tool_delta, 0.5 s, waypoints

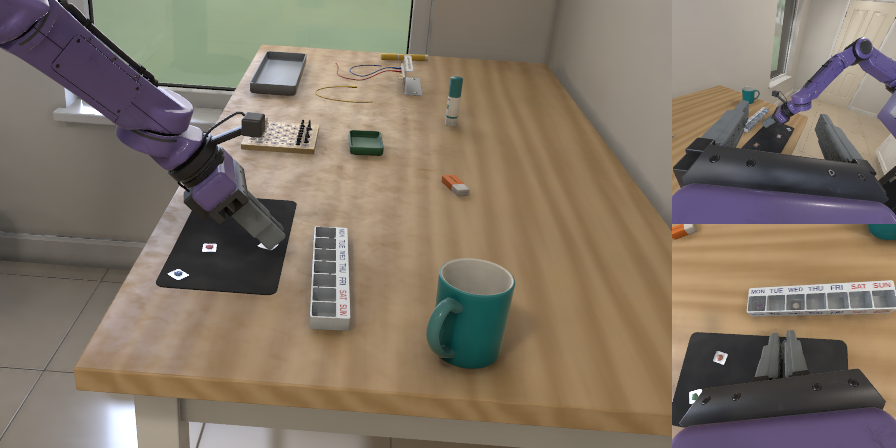R -60 461 875, 66 74 12, 17 0 -99, 10. L -217 198 1161, 34 7 -94, -94 2 -34, 94. Camera 499, 2 45 89, 100 -6 0

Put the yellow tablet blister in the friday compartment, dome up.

R537574520532501465497 L500500501500500500500
